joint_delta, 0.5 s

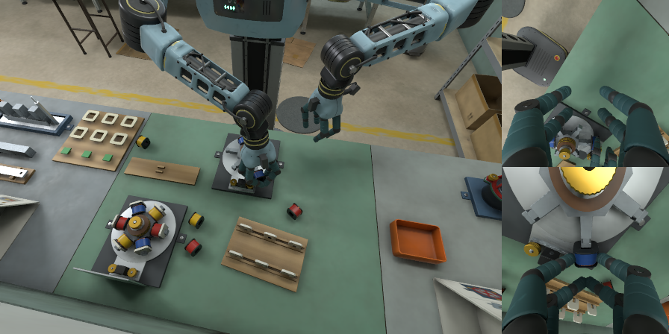R joints 88 -5 -109 66 87 -60 -47, 509 115 53, 19 15 -97, -51 86 3, 27, tips 18 -21 130, 19 23 131, -19 6 126, -19 -4 126. L joints 108 72 -117 133 87 -79 -84, 354 246 116, 0 0 -100, 82 58 0, 38, tips 19 27 131, 19 -27 131, -19 -27 131, -19 27 131. Torso joints 687. Base. Camera 839 146 647, -52 -9 -85, -19 98 0

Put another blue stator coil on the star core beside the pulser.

R520556488623468507573485t500522491i500463482m500480487r500519487 L500500500501500500501501t500500500i500500500m500500500r500500500 B500500500
